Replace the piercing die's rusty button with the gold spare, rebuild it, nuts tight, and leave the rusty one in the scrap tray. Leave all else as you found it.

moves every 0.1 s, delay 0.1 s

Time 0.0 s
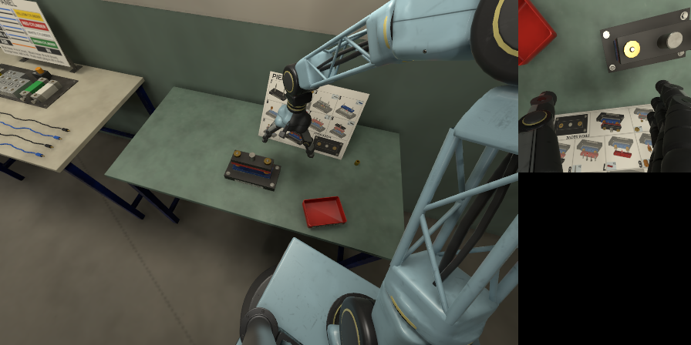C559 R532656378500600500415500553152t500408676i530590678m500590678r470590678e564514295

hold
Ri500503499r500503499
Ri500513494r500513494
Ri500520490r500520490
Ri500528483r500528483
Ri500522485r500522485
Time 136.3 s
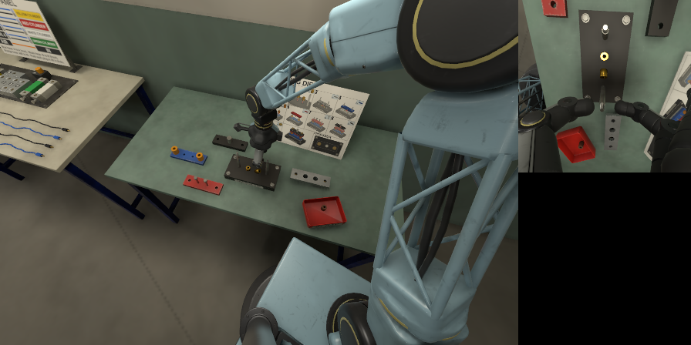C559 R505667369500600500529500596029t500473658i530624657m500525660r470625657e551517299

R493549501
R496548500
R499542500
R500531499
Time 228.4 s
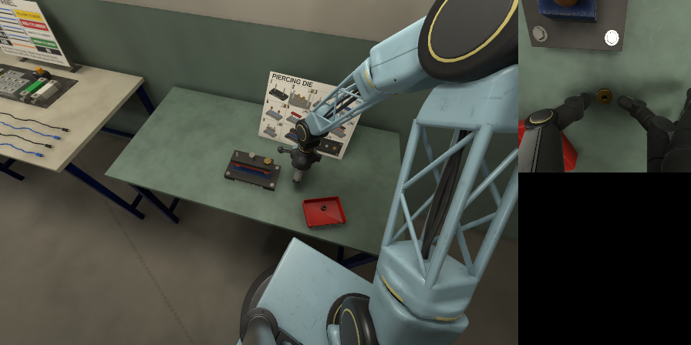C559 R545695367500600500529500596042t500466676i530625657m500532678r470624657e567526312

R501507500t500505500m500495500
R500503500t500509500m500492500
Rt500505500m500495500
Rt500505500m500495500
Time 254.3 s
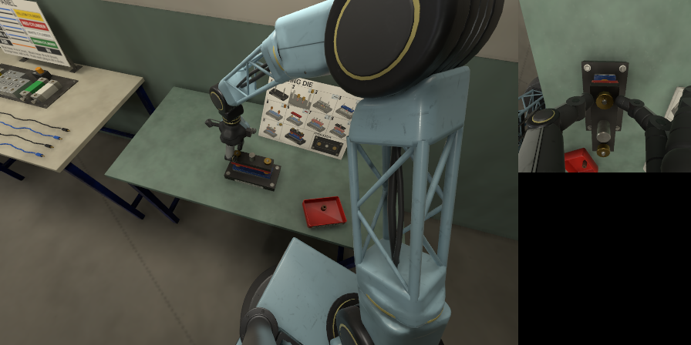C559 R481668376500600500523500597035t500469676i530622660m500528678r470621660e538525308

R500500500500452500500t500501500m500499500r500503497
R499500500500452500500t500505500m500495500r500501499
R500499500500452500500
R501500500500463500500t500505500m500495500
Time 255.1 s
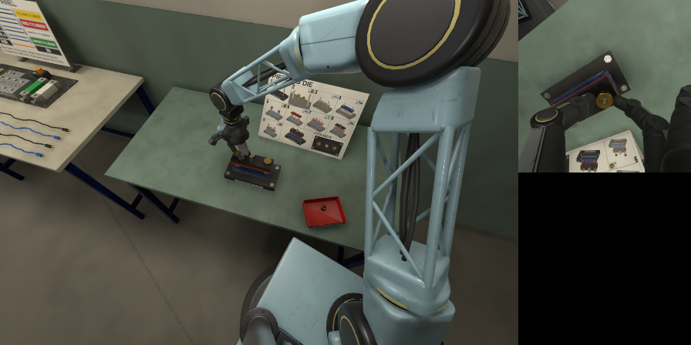C559 R481668376500600500440500580024t500475675i530619662m500522677r470623658e549529315

R500499499500549500500t500522491i500494504r500492506
R500499500500549500500t500523491i500496503m500467485r500492506
R500499500500549500500t500522491i500498502m500468485r500492506
R500499500500548500500t500521491m500469486r500492505
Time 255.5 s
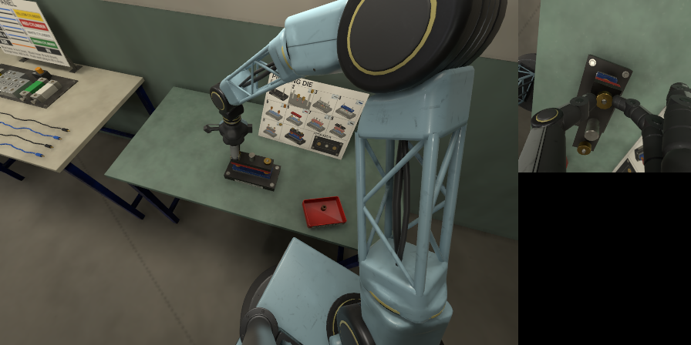C559 R481668376500600500509500600022t500476675i530608670m500521677r470613666e542527311

R500500500500548500500t500520492i500500499m500470487r500492505
R499499500500549499500i500499500r500492505
R499499500500549499500t500512496m500482493r500497502
R500500500501548500500t500502499m500496499r500503498
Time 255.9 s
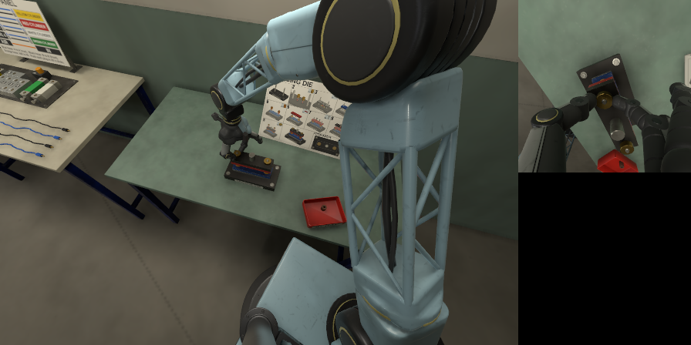C559 R481668376500600499573500568022t500476675i530608670m500521677r470604672e534525306

R500499500501541500500t500499500i500501500m500500499r500505497
R500500501500508500500m500500499
R500500501500472500500t500499500m500500499
R501500500500454500500m500499500e519503512
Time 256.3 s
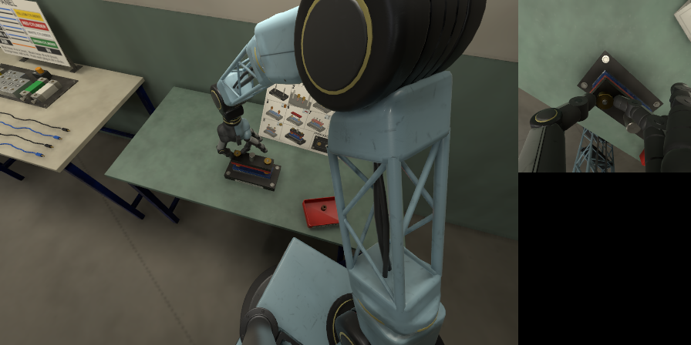C559 R481668376500600500591500541026t500474675i530609669m500524677r470608669e529524303

R500500499500451500500t500496500m500502500
R500500500500451500500m500502500
R500499500500451500500m500502500
R501499499500451500500i500508494m500503501r500508494
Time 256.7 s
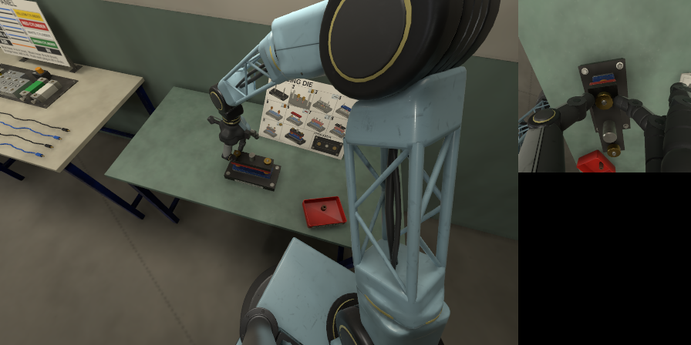C559 R480668376500600500532500595032t500470676i530609670m500526677r470608669e538526308

R501500500500452501500r500512491
R500500500500452501500i500514488m500501501r500515489
R500500500500452500500t500504500m500496500
R500500499500452500500m500495500
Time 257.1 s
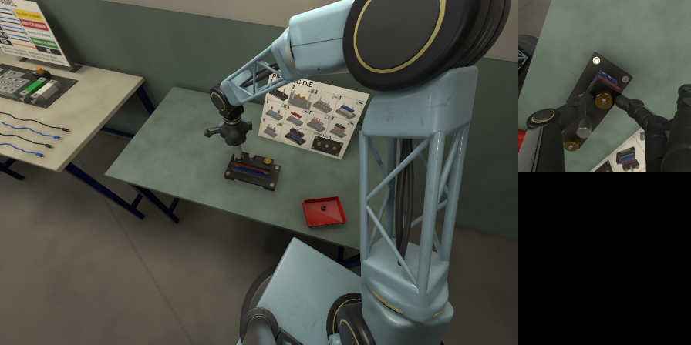C559 R480668376500600500469500595034t500470676i530619661m500527678r470622659e544527312

R500500500500463500500t500504500m500495500e517507511
R501500500500482500500t500504500m500496500
R500500500500506500500t500499500m500499500
R500500499499530500500t500509497i500498502m500486495r500498502
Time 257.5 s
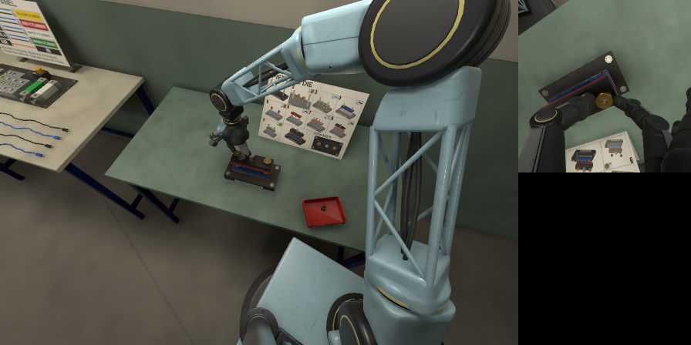C559 R480668376500600500436500577026t500474676i530624657m500523678r470625657e550529315

R500500500499545500500t500518494i500495504m500472488r500494505
R501500500500549500500t500523491i500492506m500465483r500493506
R500499499500549500500t500521492i500492506m500468485r500492506
R500499499500549500500i500492506r500492506
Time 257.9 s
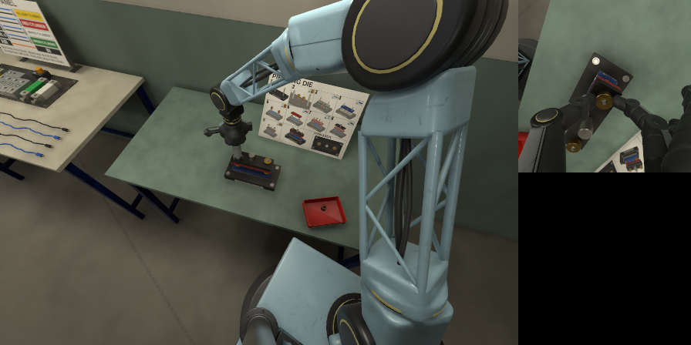C559 R481668376500600500491500600022t500475675i530618662m500521677r470619662e544527312

R500499500500548500500t500519493i500492505m500470487r500492506
R500499500500548499500t500518493i500492505m500471487r500492505
R500499500500548499500i500492505m500472488r500492505e484497491
R500499500500548500500t500511497i500497502m500483494r500497502
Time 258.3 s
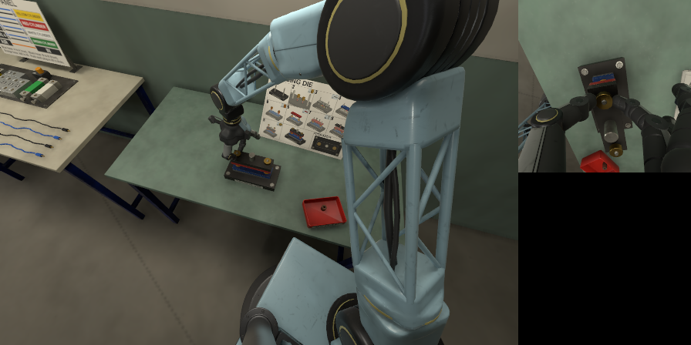C559 R481668376500600500559500581022t500475675i530609668m500521677r470609669e536525307

R500499500500548500500t500502499i500503498m500497499r500504498
R500499500500542500500t500499500i500505497m500500499r500506497
R500500500500508500500m500500499
R501500499500472500500t500499500m500499500
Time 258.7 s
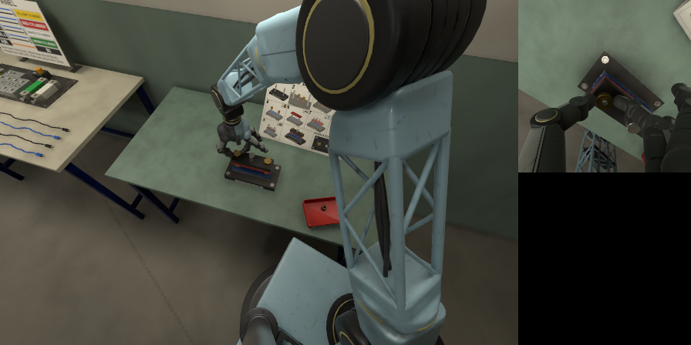C559 R481668376500600500595500531027t500474676i530610667m500524678r470612667e530524303

R501500499500454500500m500499500
R500500500500451500500t500496500m500503500
R500500500500451500500t500507498i500511492m500488496r500512490
R500500500500451500500t500518494i500506497m500473489r500509493
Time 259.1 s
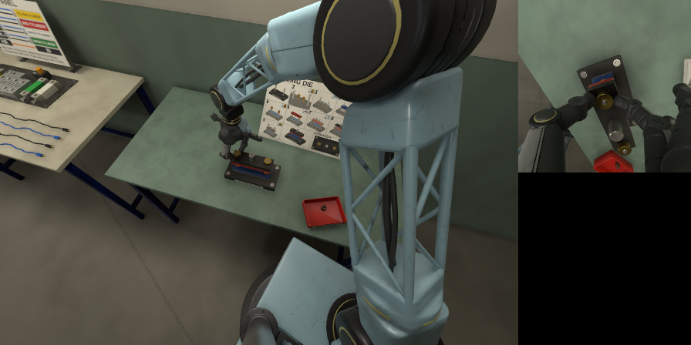C559 R480668376500600500548500588028t500472675i530613665m500523677r470612667e536525307

R501499499500456500500t500527489i500497502m500461481r500504497
R500499499500474501500m500464482r500496503
R500499500500496501500i500492506m500464482r500493505
R500499500500521500500t500523491i500492505m500465483r500493505
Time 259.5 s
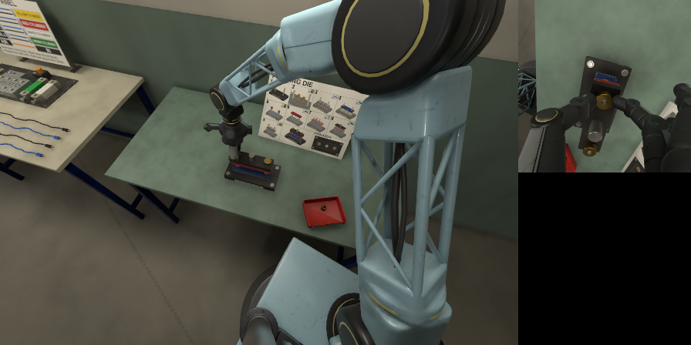C559 R480668376500600500511500599022t500476675i530611667m500521677r470613667e540526310

R500499500500540500500i500492505r500495504e488497492
R500499500500548500500i500492505m500466484r500495503
R500499500500550500500t500522491i500492504r500497502
R500499500500539500500
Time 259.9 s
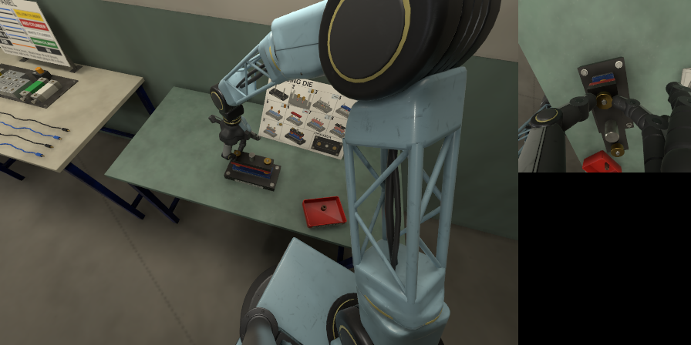C559 R480668376500600500561500579022t500475675i530603673m500521677r470606672e536525307

R500499500500519500500i500495502m500467484
Ri500496502r500504497
Rt500521492m500467485
Rm500468485
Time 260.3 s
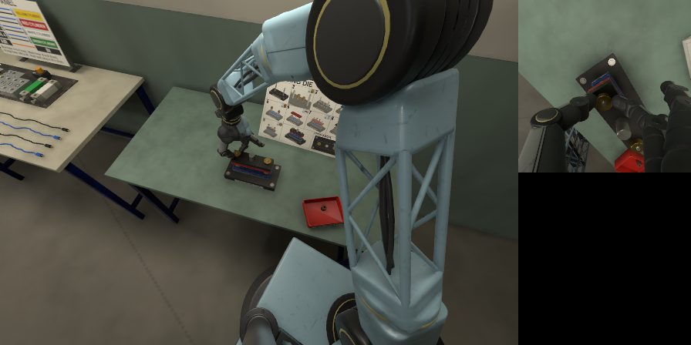C559 R480668376500600500580500560022t500476675i530596676m500521677r470604673e532525305

R502500498500511500500
R502500497499530500500t500520492m500469486
R502500497499538499500m500470486
R502500496499525499500t500519493
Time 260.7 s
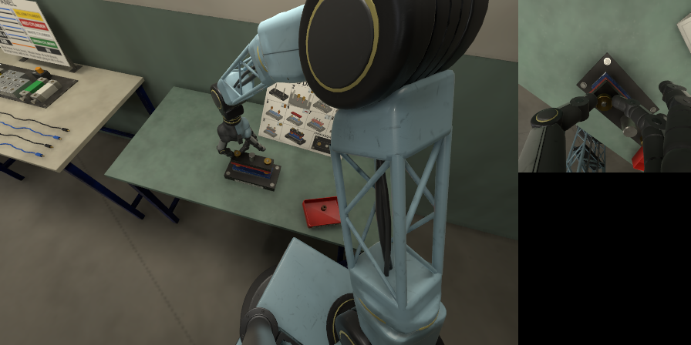C559 R480668376500600500593500536022t500476675i530595676m500521677r470602674e530524303

hold
R501500499500501500500m500470487
hold
Rt500513496m500480493r500504498
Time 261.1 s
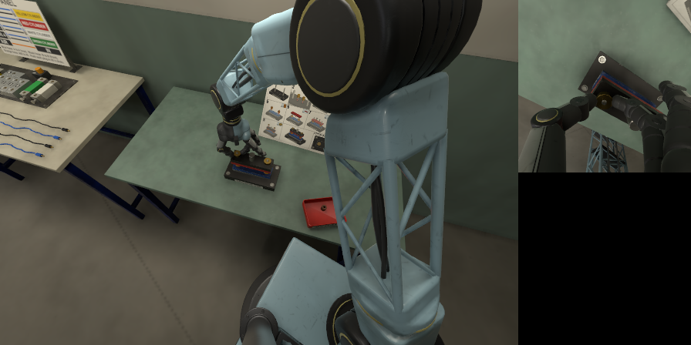C559 R481668376500600500597500523022t500476675i530595676m500521677r470602674e528524302

R500501500t500503499m500495498r500501499
Rt500499500m500500499r500499500
Rm500501500r500499501
R501500499t500499500r500496502
R501499499t500499500
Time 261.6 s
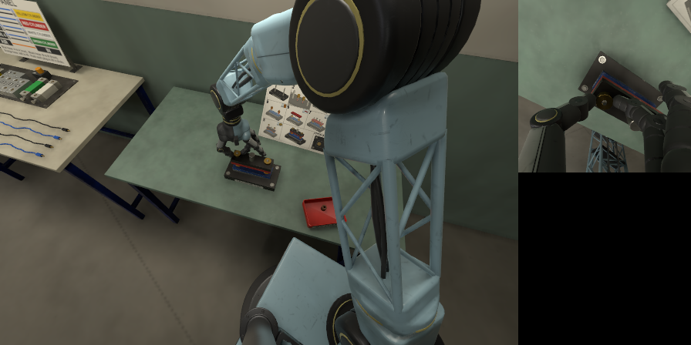C559 R480668376500600500597500523026t500474675i530595676m500524677r470603673e528524302

R500496500t500496500i500505497m500504500r500505497
R500488500t500491500i500516492m500509500r500515491
R500479499t500496500i500516491m500504500r500515491
R499470496t500496500i500516490m500504500r500512491
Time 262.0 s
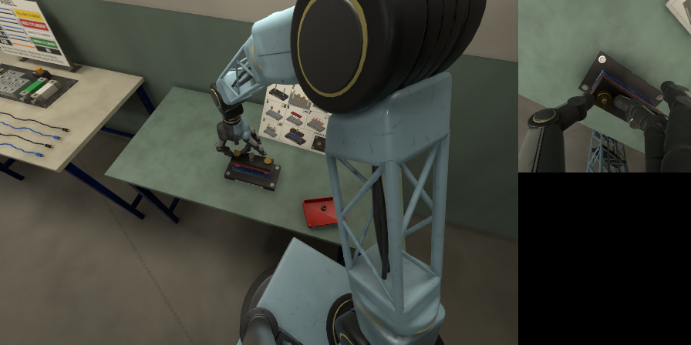C559 R481665376500600500597500523037t500469676i530605672m500529678r470609669e529522300

R497465492t500495500i500512491m500505500r500508493
R494465482t500492500i500512491m500508500r500509492
R492468473t500489500i500509493m500510500
R491471470t500488500m500511500
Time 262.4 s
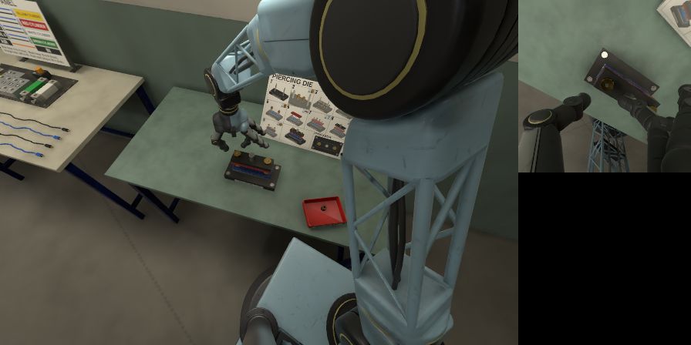C559 R479651370500600500597500523049t500463676i530621660m500535678r470616665e532515289

R492475473t500488500i500502498m500512500r500507494
R494482479t500487500m500512500r500507494
R496488487t500487500i500501499m500512500
R499495494t500487500i500503497m500512500
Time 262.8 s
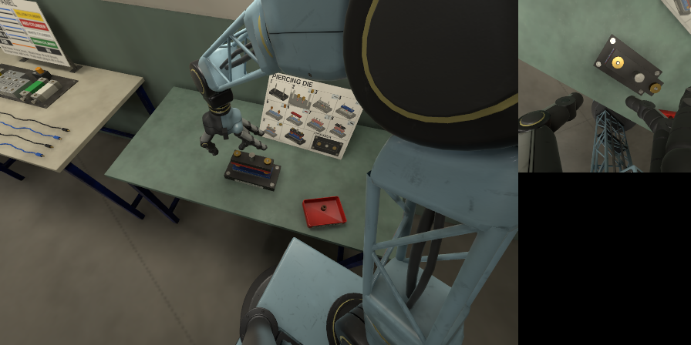C559 R476641360500600501597500523077t500449676i530622659m500549678r470621661e534510281

Rt500490500m500510500r500504497
Rt500494500m500506500
hold
Rr500501499
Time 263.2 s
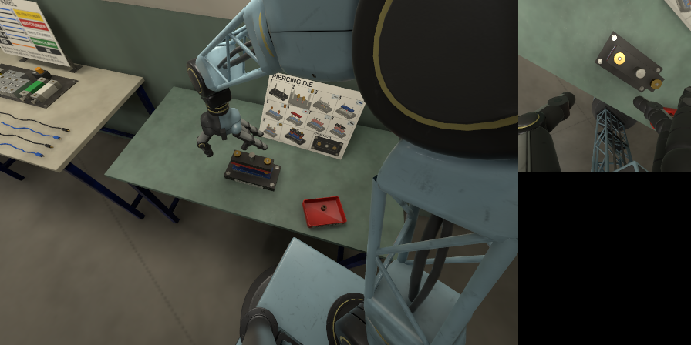C559 R476641359500600500597500523098t500438676i530623659m500560678r470624657e534510281

hold
hold
hold
hold
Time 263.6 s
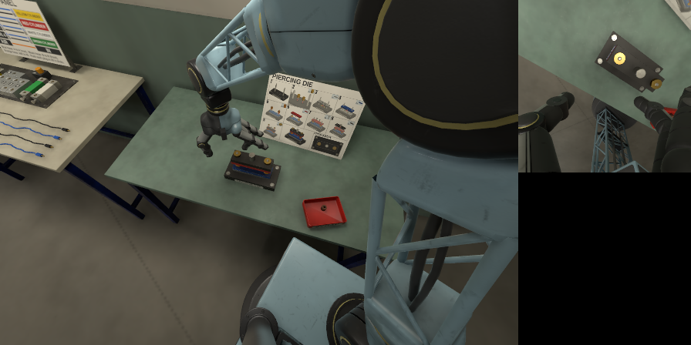C559 R476641359500600500597500523099t500438676i530622659m500560678r470625657e534510281

hold
hold
hold
hold
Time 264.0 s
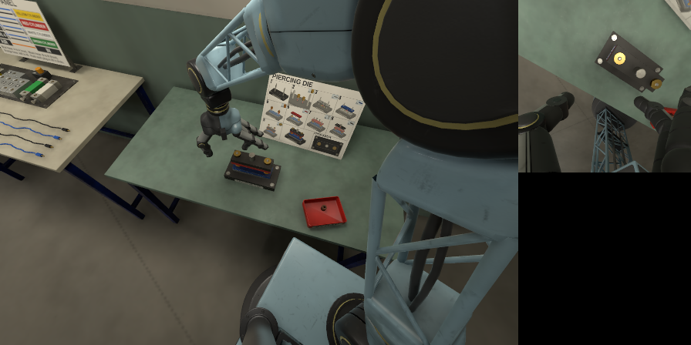C559 R476641359500600500597500523099t500438676i530622659m500560678r470625657e534510281

done
